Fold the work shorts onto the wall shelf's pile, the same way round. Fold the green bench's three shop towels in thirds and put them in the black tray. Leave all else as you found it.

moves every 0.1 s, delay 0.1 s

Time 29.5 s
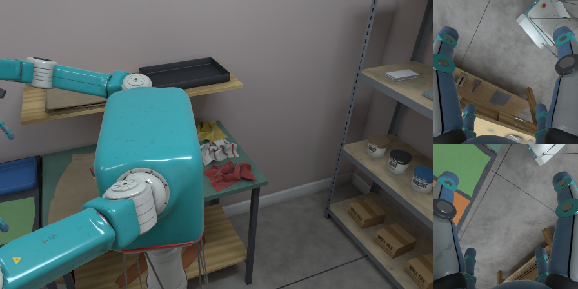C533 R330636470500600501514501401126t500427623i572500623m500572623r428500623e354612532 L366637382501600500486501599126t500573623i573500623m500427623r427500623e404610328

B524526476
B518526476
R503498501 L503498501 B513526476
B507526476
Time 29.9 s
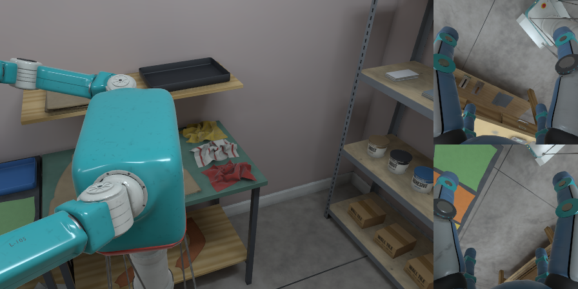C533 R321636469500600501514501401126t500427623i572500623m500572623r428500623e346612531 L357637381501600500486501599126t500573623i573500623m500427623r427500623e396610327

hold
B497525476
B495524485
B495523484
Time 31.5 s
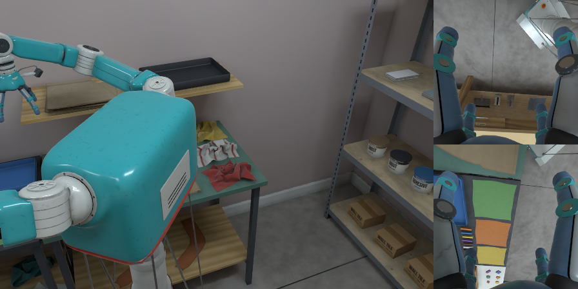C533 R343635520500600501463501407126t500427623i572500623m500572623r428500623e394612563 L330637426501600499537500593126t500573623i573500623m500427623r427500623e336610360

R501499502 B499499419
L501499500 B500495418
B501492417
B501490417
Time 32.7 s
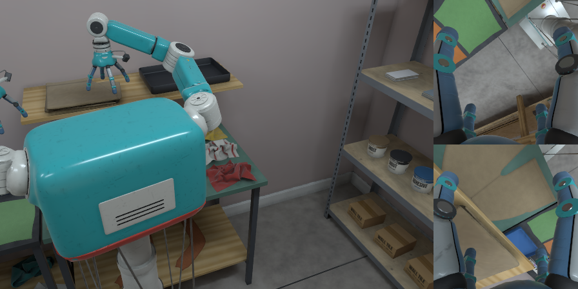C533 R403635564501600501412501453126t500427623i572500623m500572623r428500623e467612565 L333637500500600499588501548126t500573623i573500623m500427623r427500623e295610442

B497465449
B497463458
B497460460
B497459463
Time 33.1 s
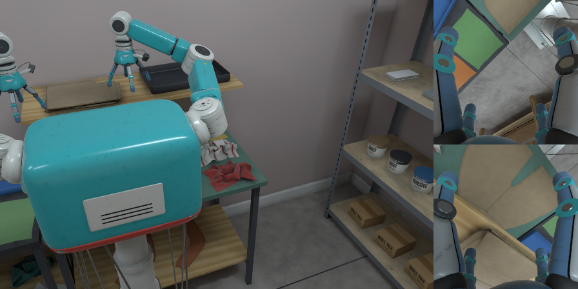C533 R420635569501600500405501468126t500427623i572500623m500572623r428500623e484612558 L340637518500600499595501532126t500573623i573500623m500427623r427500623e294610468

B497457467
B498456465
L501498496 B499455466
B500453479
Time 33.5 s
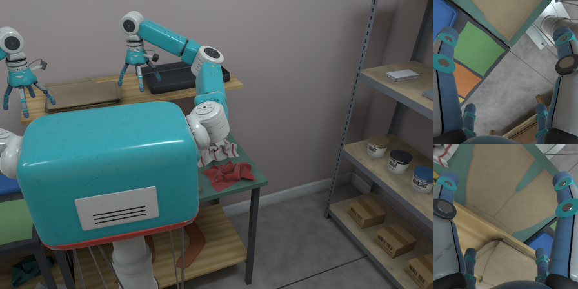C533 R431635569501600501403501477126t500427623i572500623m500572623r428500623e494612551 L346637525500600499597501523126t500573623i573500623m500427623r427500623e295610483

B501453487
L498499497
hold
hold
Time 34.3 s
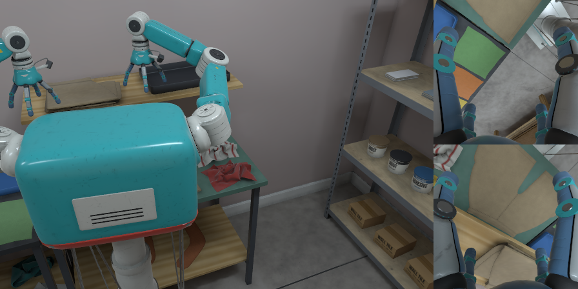C533 R433636568501600500402501480126t500427623i572500623m500572623r428500623e497612549 L347637527500600499598501521126t500573623i573500623m500427623r427500623e296610485

hold
hold
hold
B500500500
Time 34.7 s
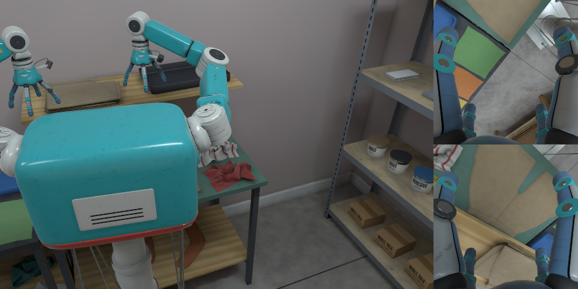C533 R433636568501600500402501480126t500427623i572500623m500572623r428500623e497612549 L347637527500600499598501521126t500573623i573500623m500427623r427500623e296610485

R501501498 L501501498
R503504497e501509500 L503505496e501510503
R496510499500499500500e495513500 L497509497500499500500e498515498
R493514503e495515500 L494514499e498518498
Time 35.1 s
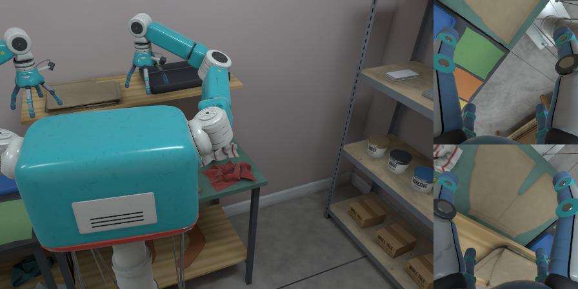C533 R434639567501600500402501480126t500427623i572500623m500572623r428500623e497615548 L348640526500600499598501520126t500573623i573500623m500427623r427500623e296614485

R498514499e498516500 L498515498e500519501
R504517496e502520500 L504517497e501523504
R505521497e503523501 L504521499e502525504
R502525501e503525501 L501525503e501526503
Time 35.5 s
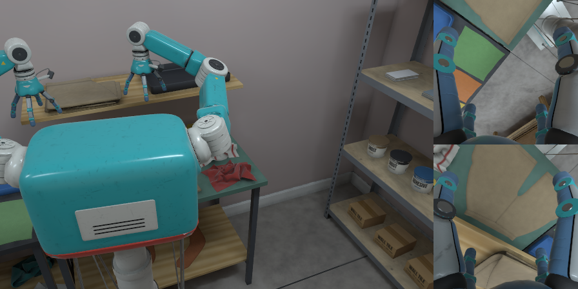C533 R433647567501600501402501479126t500427623i572500623m500572623r428500623e496624549 L348648525499600499598501521126t500573623i573500623m500427623r427500623e295623486

R500526501500501500500e503526501 L500527503500501500500e500527502
R501524499e501525501 L501524500e500526502
R502521497500500500500e501524501 L501521497e500525501
R501520498e500522501 L501520497e500524501
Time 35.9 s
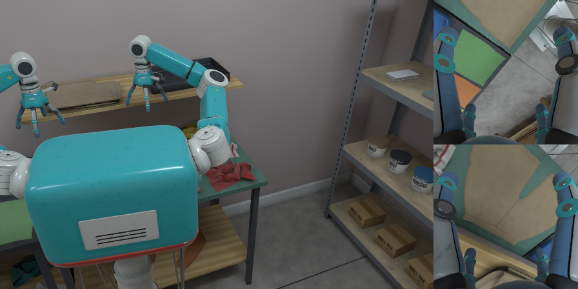C533 R433658568501600500402501480126t500427623i572500623m500572623r428500623e497635549 L347660526499600499598501520126t500573623i573500623m500427623r427500623e295635487

R499520500e500521501 L500520499e500523501
R500520500e500522501 L500520500e500523501
R501520499e500522501 L500520499e500524501
R501521498e501523501 L501521499e500524502
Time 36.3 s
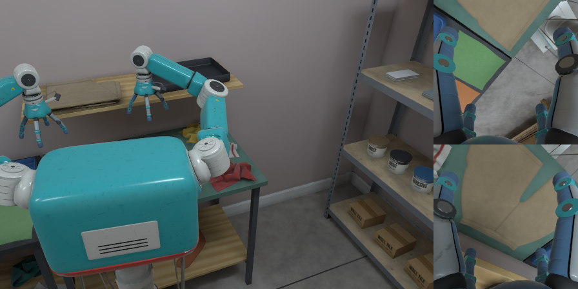C533 R433667568501600500402501479126t500427623i572500623m500572623r428500623e497642550 L347668527500600499598501521126t500573623i573500623m500427623r427500623e295642487

R500521499e501523501 L501522499e500524502
R500521500e501523501 L500521500e500524502
R501522499e501523502 L500521499e499525501
R501521499e501523502 L500520499e500523502
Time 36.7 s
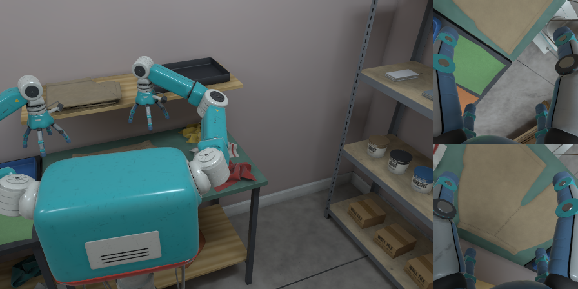C533 R433678568501600500402501479126t500427623i572500623m500572623r428500623e497654550 L347679527500600499598501520126t500573623i573500623m500427623r427500623e295656488

R500519499e500521502 L500519499e500522502
R500518499e500520502 L500519499e500522502
R500518499e500520502 L500518499e500521502
R500520499e500521502 L500520499e499521501
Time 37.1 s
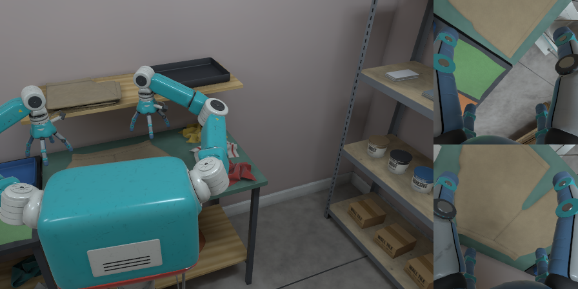C533 R433686568501600500402501479126t500427623i572500623m500572623r428500623e497661551 L347687527499600499598501520126t500573623i573500623m500427623r427500623e295663489

R500519499e500521502 L501519499e499522502
R500518499e500520502 L501518499e500521502
R500519499e501521502 L500519499e499522502
R501520499e501522503 L500520499e499523502
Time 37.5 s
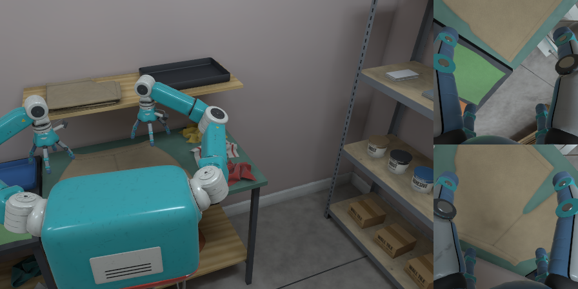C533 R433696568501600500402501479126t500427623i572500623m500572623r428500623e497672552 L347697527499600499598501520126t500573623i573500623m500427623r427500623e295674490

R500518499e501520502 L500519499e499521502
R500518499e500520503 L500519499e500520502
R500520499e500522503 L500520499e499522502
R500522499e501523503 L500521499e499524503
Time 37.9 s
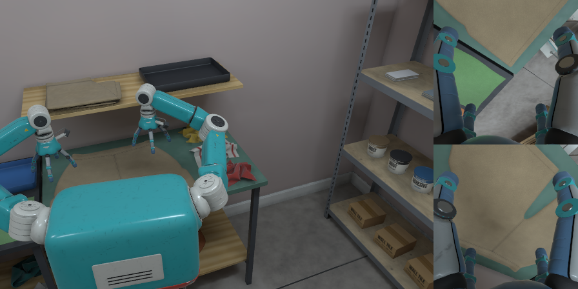C533 R433705568501600500402501479126t500427623i572500623m500572623r428500623e498682553 L347707527499600499598501520126t500573623i573500623m500427623r427500623e294684490

R501521499e501522503 L500520499e499523503
R501518499e501520503 L500518499e499520502
R500519499e500521503 L500519499e499520502
R500519499e500522504 L500520499e499521502
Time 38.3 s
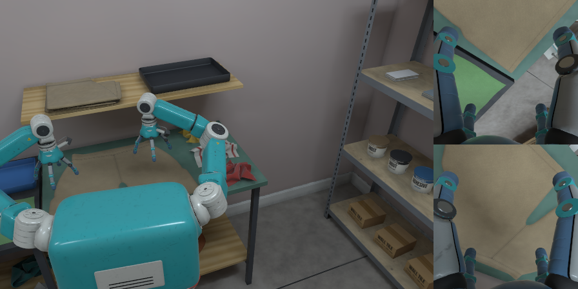C533 R433714568501600500402501479126t500427623i572500623m500572623r428500623e498691555 L347716527499600499598501521126t500573623i573500623m500427623r427500623e294693491

R500519499e500522504 L500520499e499521503
R500518499e500520504 L500518499e498521503
R500515499e499518504 L500515498e499519503
R500512498e499516504 L500512498e499518504
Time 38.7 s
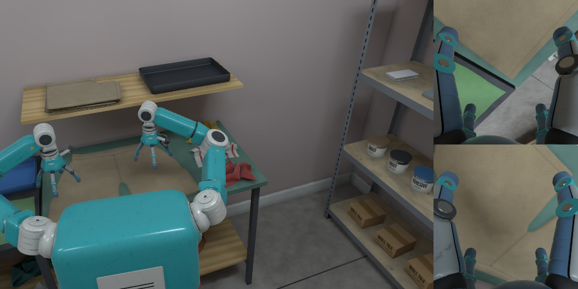C533 R433723568501600500402501480126t500427623i572500623m500572623r428500623e498700556 L347724527499600499598501521126t500573623i573500623m500427623r427500623e293702493

R500508498e500512502 L501508499e501511503
R500504499e501508501 L501505499e499508500
R500501499
R500501499
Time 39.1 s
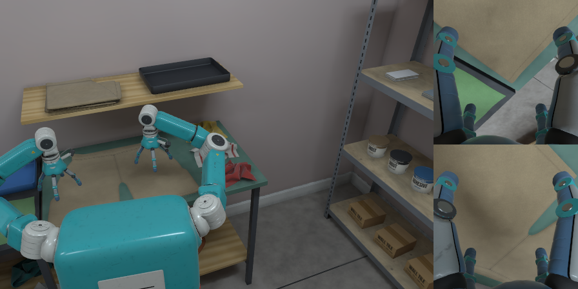C533 R433725568501600500402501479126t500427623i572500623m500572623r428500623e498703557 L348727526500600499598501520126t500573623i573500623m500427623r427500623e293705494

hold
hold
hold
L500499499i501500500r499500500
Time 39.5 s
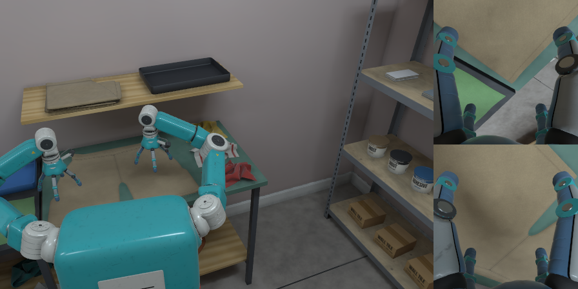C533 R433725568501600500402501480126t500427623i572500623m500572623r428500623e498703557 L348727526499600499598501520126t500573623i573500623m500427623r427500623e293706494

Li506500497r494500497
Li512500494r488500494
Li515500492r485500492
Li515500491r485500491
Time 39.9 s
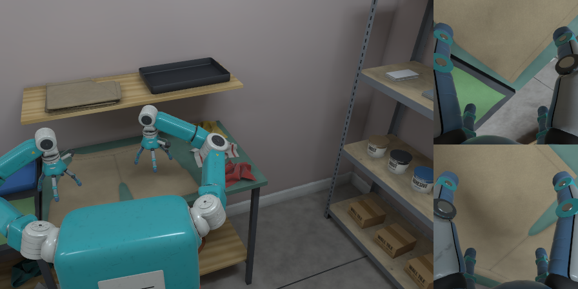C533 R433725568501600500402501480126t500427623i572500623m500572623r428500623e498703557 L347727526499600499598501520126t500573623i583500618m500427623r417500618e293706494

Li511500492r489500492
Li506500495
Li503500497
Li503500497r497500497
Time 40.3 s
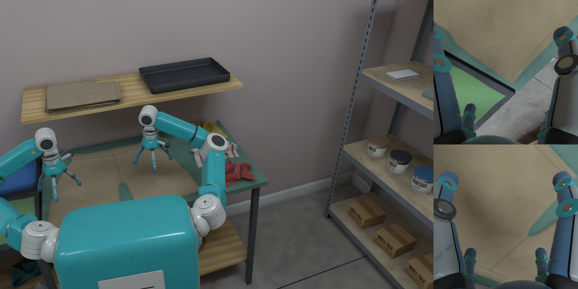C533 R433726568501600500402501480126t500427623i572500623m500572623r428500623e498703557 L347727526499600499598501520126t500573623i591500613m500427623r409500613e293706494

R502498499 Lt500498501i505500495m500503501r495500495
R505497498500499500500e506495499 L500501498t500494502i504500496m500510503r496500496e498497496
R508496497500498500500e511492498 L499502496500499500500t500496500i506500495m500504500r495500495e496495492
R513495497500497500500e516490496 L498503494t500492502i504500496m500513503r496500497e495495490
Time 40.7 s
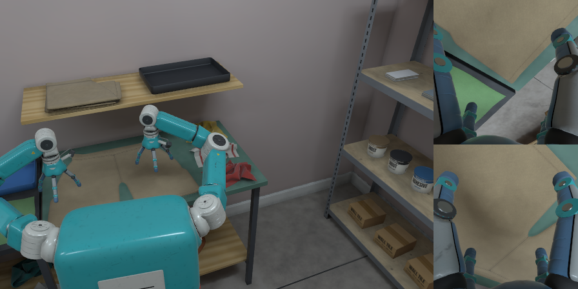C533 R435725568501600500402501478126t500427623i572500623m500572623r428500623e500701556 L347728526499600499598501521122t500568625i592500613m500433625r409500613e292705492

R517494497500495500500e520487495 L498505494500498500500t500502498i505500496m500497498r495500496e495497490
R521492496500494500500e524486493 L498506493t500498499m500501499e494496488
R523491495500494500500e525487492 L497507491501498500500t500493499m500504498e494496486
R524491495500494500500e526487490 L497507490501498500500t500493501i499500501m500509501r500500499e494496486
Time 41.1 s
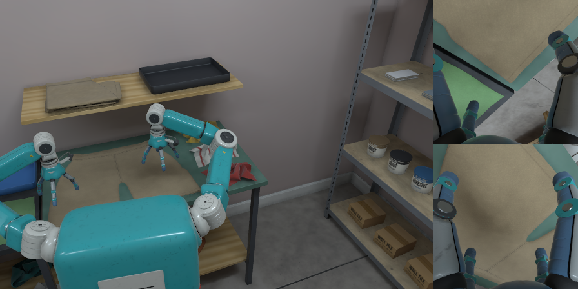C533 R444722566501600500405501470126t500427623i572500623m500572623r428500623e510695553 L346731523499600500597501523115t500565624i596500608m500436624r404500609e290703487

R525491495500493500500e526487489 L497508491500498500500t500500499i499500500m500499499r499500499e494497486
R525491495500493500500e526487488 L497507491500498500500t500495499i499500500m500502499e496497487
R525491495500493500500e525487486 L497507491500498500500t500492499i501500499m500508499r498500498e495497487
R525490495500493500500e523488486 L497508491500498500500t500490500
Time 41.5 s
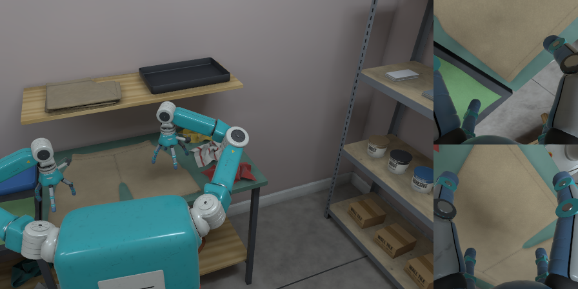C533 R453719565501600500408501462126t500427623i572500623m500572623r428500623e518691549 L345734520499600500597501526107t500560623i595500609m500440624r405500610e288702482

R525491495500494500500e523489485 L497508491500498500500t500491500m500511500
R525491496500494500500e523490484 L497508491500497499500t500493500m500510500
R525491496500493500500e521491484 L496508491t500495500m500511500
R524491495500493500500e520496486 L497507491500498500500t500495500m500510500
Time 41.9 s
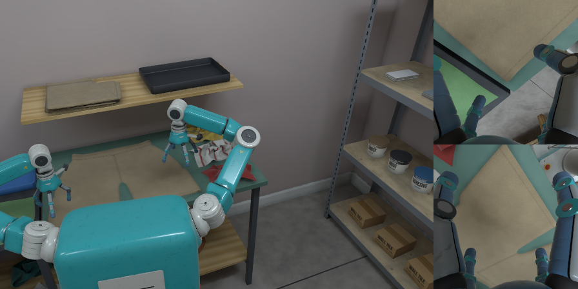C533 R465715563500600501413501451126t500427623i572500623m500572623r428500623e531685541 L343739516500600499595500530081t500548623i597500608m500454623r406500611e285701476

R525491495500493500500e519501488 L497507491501498500500t500494500m500509500
R525491496500494500500e518500487 L497507491501498500500t500493500m500505500
R524491495500494500500 L497507491500498500500t500491500m500510500
R524491495500493500500 L496508491500498500500t500488500m500506500
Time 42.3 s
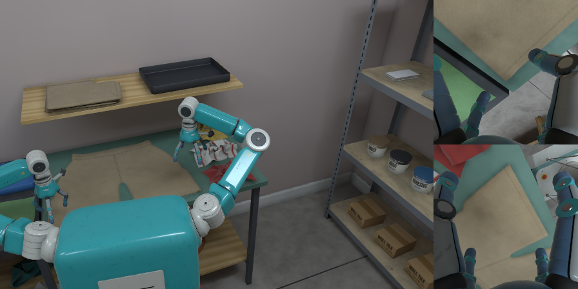C533 R476712561500600501418500443126t500427623i572500623m500572623r428500623e539685535 L342742512500600500595500533065t500541623i597500608m500463624r406500611e284701470

R523492496500494500500 L497507492500498500500t500488500m500511500
R520493496499495500500 L497506493500498500500t500489500m500506500
R516494497500496500500 L498504495t500494500m500506500
R512495498500497500500 L498503496500499500500t500496499m500503499
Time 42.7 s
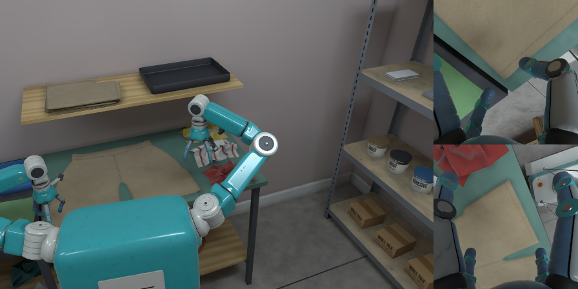C533 R485709560500600500423500436126t500427623i572500623m500572623r428500623e545686530 L340745509500600500594500535043t500528623i597500608m500472624r406500611e283701466

R508496498500498500500 L499502497t500492497i497500502m500514495r499500499
L500500498t500498500i499500500m500502500r498500498
Lt500496499i499500501m500507498
Lt500502502i502500499m500496502r497500497
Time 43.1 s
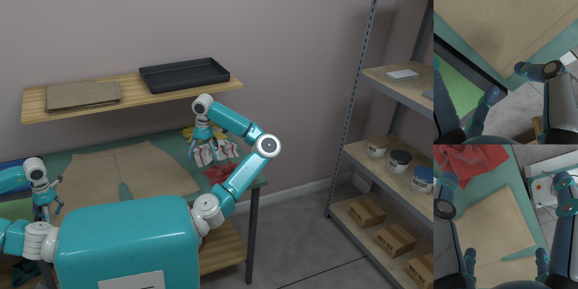C533 R487709559499600500424500435126t500427623i572500623m500572623r428500623e546686529 L340746508500600500593500536031t500523622i594500609m500479622r407500611e283701465

Li501500500
Lt500502501
hold
R500497499 L500498499
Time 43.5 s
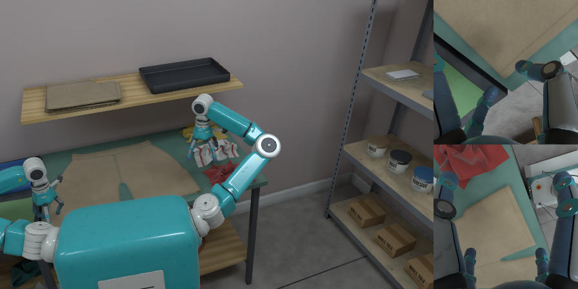C533 R487709559500600500424500435126t500427623i572500623m500572623r428500623e546686529 L340746508500600500593500536036t500525623i596500609m500476623r407500611e283701465

hold
Li500500499
hold
hold
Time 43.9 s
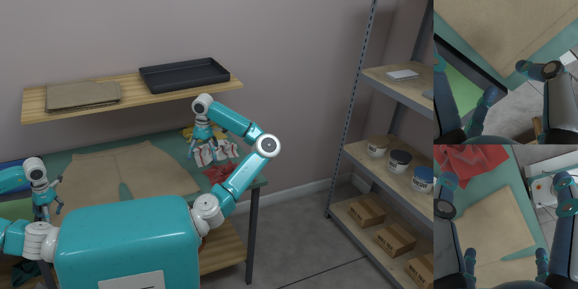C533 R487708559500600500424500435126t500427623i572500623m500572623r428500623e546686529 L340746508500600500593500535036t500525623i594500610m500476623r407500611e283701465

L501502499
L501505499i502500498
L501509500i502500498
L502511500i502500498
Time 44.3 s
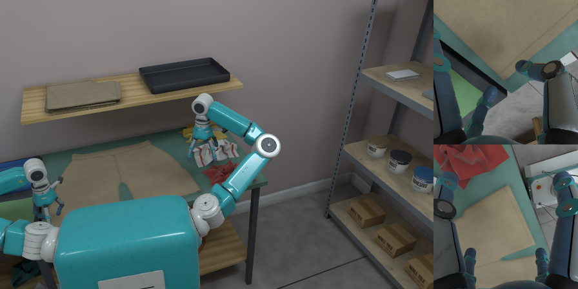C533 R487708559500600500424500435126t500427623i572500623m500572623r428500623e546686529 L340748508500600500593500536036t500525623i592500612m500476623r407500611e283702465

L502512499i502500498
L502512499i504500496
L501512500
L501512500
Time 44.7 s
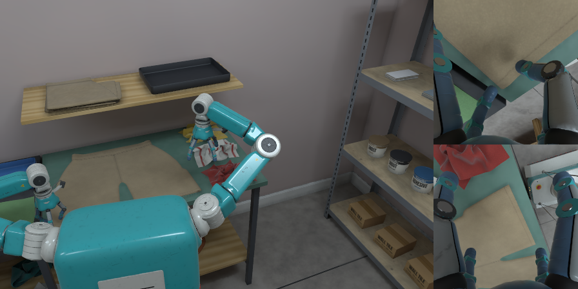C533 R487708559500600500424500435126t500427623i572500623m500572623r428500623e546686529 L341754508500600500594500535036t500525623i591500613m500476623r407500611e283704466

L501509500
L501506500
L501503499
hold
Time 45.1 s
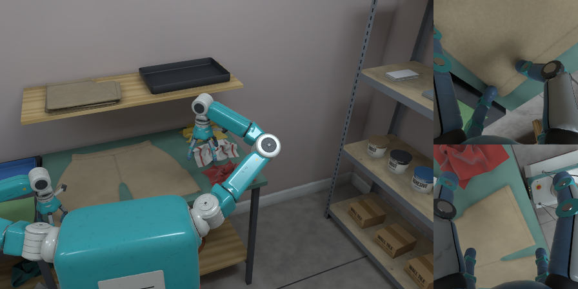C533 R487708559500600500424500435126t500427623i572500623m500572623r428500623e546686529 L341758509500600500593500535036t500525623i592500612m500476623r407500611e282706467

hold
hold
L500500500
L500501500
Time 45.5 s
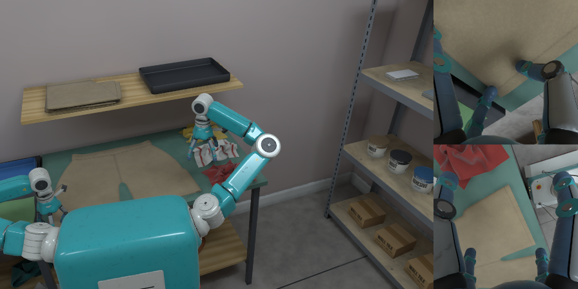C533 R487708559500600500424500435126t500427623i572500623m500572623r428500623e546686529 L341758509500600500594500535036t500525623i592500612m500476623r407500611e282706467

L500501499
L500501499
hold
hold
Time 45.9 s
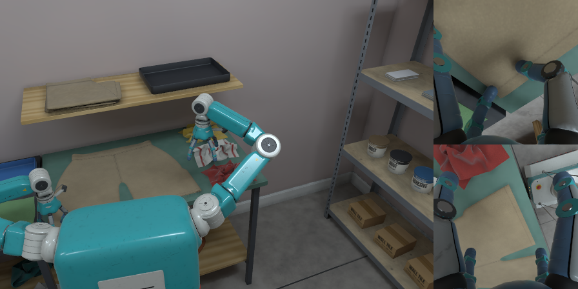C533 R487708559500600500424500435126t500427623i572500623m500572623r428500623e546686529 L341758509500600500594500535036t500525623i592500612m500476623r407500611e282706467

Lt500496499m500505499
L501501500t500488495i502500498m500517493r499500499
Lt500479489i499500500m500529483r501500501
L501500499t500474484i497500502m500534475r504500503
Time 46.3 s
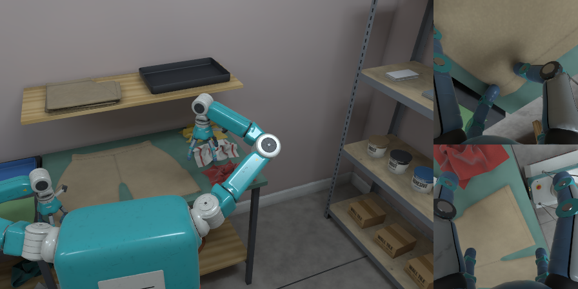C533 R487708559500600500424500435126t500427623i572500623m500572623r428500623e546686529 L342759509500600500594500535021t500518621i591500613m500484620r407500612e282706467

L501499499t500481488i497500503m500525482r505500504
L502498500t500487493i498500502m500516490r505500504
Li499500501r505500504
Lt500485491i498500501m500518488r503500502
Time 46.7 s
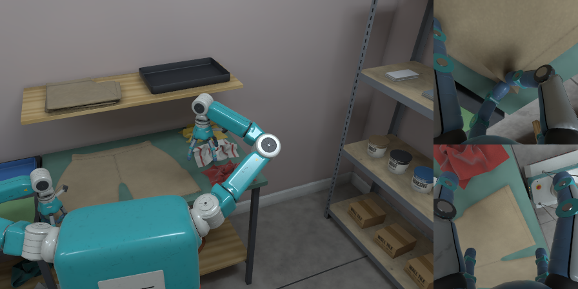C533 R487708559500600500424500435126t500427623i572500623m500572623r428500623e546686529 L342759509500600500594500535000t500509617i587500616m500497614r412500616e282707468

L501500499t500483489m500519486
L501500500t500481488m500521485r501500501
L502500500t500480487i497500502m500522484r502500501
Lt500479487i496500502m500523483
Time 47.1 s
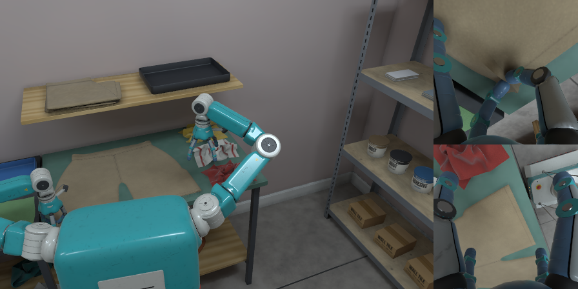C533 R487708559500600500424500435126t500427623i572500623m500572623r428500623e546686529 L342758509500600500593500535000t500509619i585500617m500497615r415500617e283707469

Lt500478485m500524481r501500501
L501501500m500525480r502500501
L502501500t500477483i497500501
Li496500502m500526478r501500501
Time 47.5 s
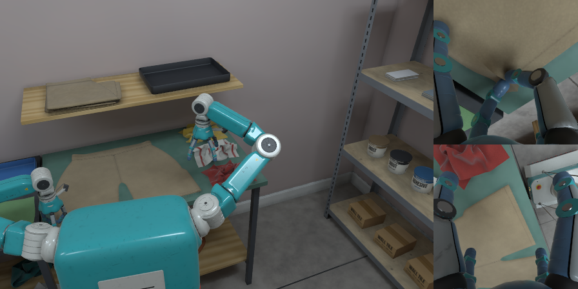C533 R487708559500600500424500435126t500427623i572500623m500572623r428500623e546686529 L343758509500600500593500536000t500508621i580500620m500497617r418500619e283707470

L501502499500500500500i496500502r502500501
Li496500502
Lr500500499
Lr501500500
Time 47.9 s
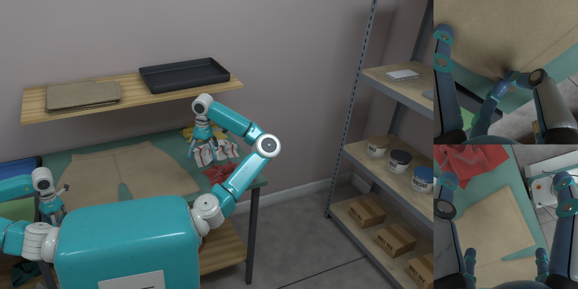C533 R487708559500600500424500435126t500427623i572500623m500572623r428500623e546686529 L343758509500600500593500536000t500507621i576500622m500497618r420500620e283707470

Lr502500501
Lr504500502
Lr504500502
hold
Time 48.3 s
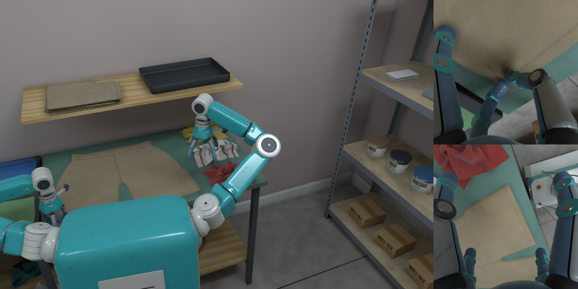C533 R487708559500600500424500435126t500427623i572500623m500572623r428500623e546686529 L343758509500600500593500536000t500507621i575500622m500497618r422500621e283707470

Lr502500501
L502497499
L503490500
L505483501r501500500
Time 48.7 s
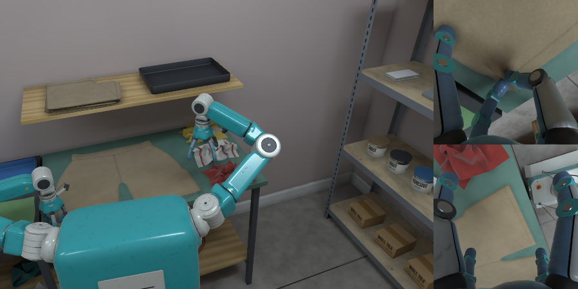C533 R486708559500600500424500435126t500427623i572500623m500572623r428500623e546686529 L344757509500600500593500536000t500507621i575500622m500497618r424500622e283707470

L507478501t500476481
L510477503
L514479505t500475480
L516481506m500522480
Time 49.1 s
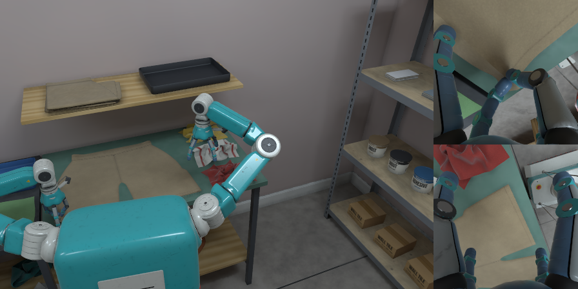C533 R486708559500600500424500435126t500427623i572500623m500572623r428500623e546686529 L348747511500600500593500536000t500510623i575500622m500501616r425500622e285705478

L516482506t500474480
L513484504
L510488503m500521481
L506493501
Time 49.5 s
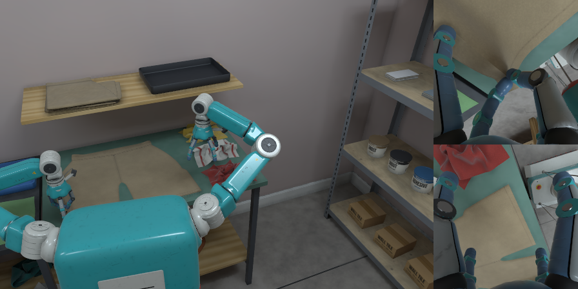C533 R487708559500600500424500435126t500427623i572500623m500572623r428500623e546686529 L353742513500600500593500536000t500510623i575500622m500502615r425500622e288704484

hold
hold
hold
L505495502
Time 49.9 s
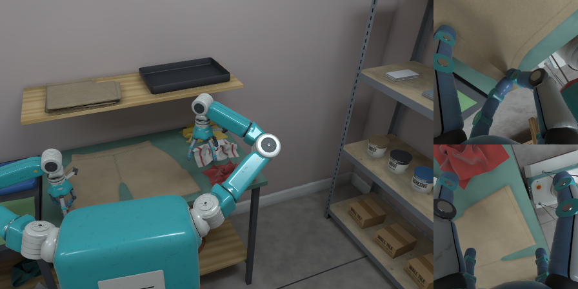C533 R486708559500600500424500435126t500427623i572500623m500572623r428500623e546686529 L354741514500600500593500536000t500510623i575500622m500502615r425500622e290703486

L511491505e508494513
R501499499 L518486508
L523482510
L527481512e524487529
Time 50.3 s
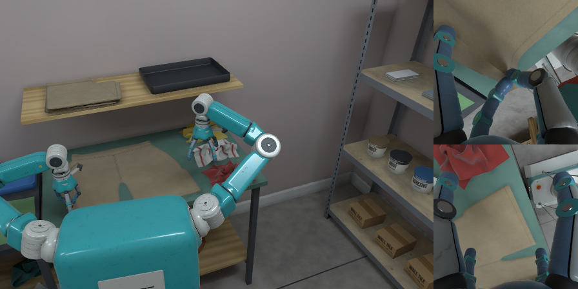C533 R487708559500600500424500435126t500427623i572500623m500572623r428500623e546686529 L360737517500600500593500536000t500510623i575500622m500502615r425500622e293701492

L529482513e525481525
L531487514e526483524
L532492515
L532497517
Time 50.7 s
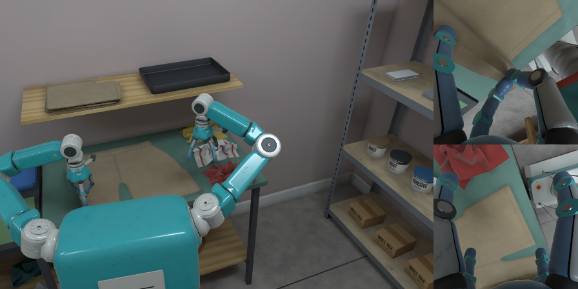C533 R487708559500600500424500435126t500427623i572500623m500572623r428500623e546686529 L373731523500600500593500536000t500510623i575500622m500502615r425500622e304694503

L532502517
L531507516
L529512515
L527516514
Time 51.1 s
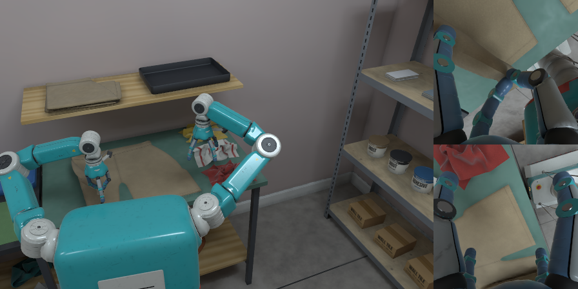C533 R487708559500600500424500435126t500427623i572500623m500572623r428500623e546686529 L386733530500600500593500536000t500510623i575500622m500502615r425500622e317694514

L524517512
L518514509
L512510505
L506504502
